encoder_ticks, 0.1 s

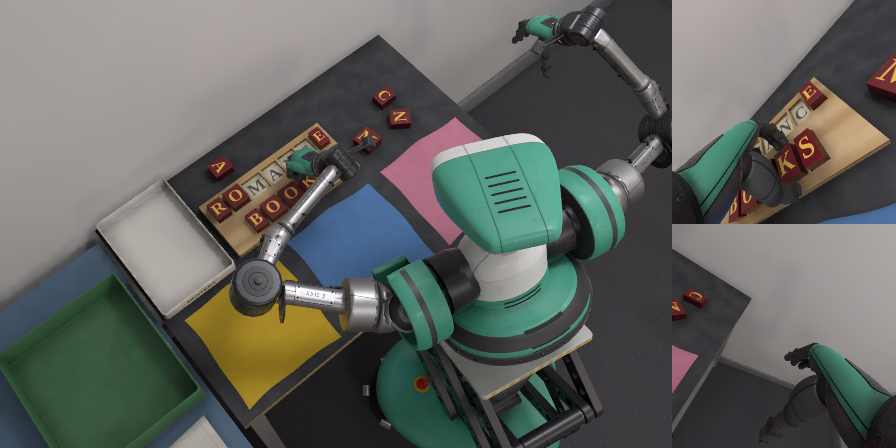R joints 74 76 -12 118 -100 100 -149, 495 -348 179, 0 0 -100, 100 0 0, 96, tips 15 -12 123, 21 106 124, 4 106 125, -13 107 122, -28 104 102. L joints 142 62 -113 128 66 -85 75, 529 229 37, -3 17 -98, -98 -21 -1, 59, tips 15 -10 124, 24 -84 125, 7 -84 126, -10 -40 65, -22 -39 60. Torso joints 87. Base. Camera -265 517 1520, 40 -18 -90, -47 -88 -4
2891,2916,1911,3393,915,3187,349,96,15,-12,123,21,106,124,4,106,125,-13,107,122,-28,104,102,3667,2753,759,3508,2794,1083,2904,59,15,-10,124,24,-84,125,7,-84,126,-10,-40,65,-22,-39,60,87,0,0,2048

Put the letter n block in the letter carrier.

2890,2917,1911,3393,915,3187,349,96,15,-12,123,21,106,124,4,106,125,-13,107,122,-28,104,102,3678,2753,773,3503,2813,1071,2890,59,15,-10,124,24,-84,125,6,-84,126,-10,-40,66,-21,-39,59,87,0,0,2048
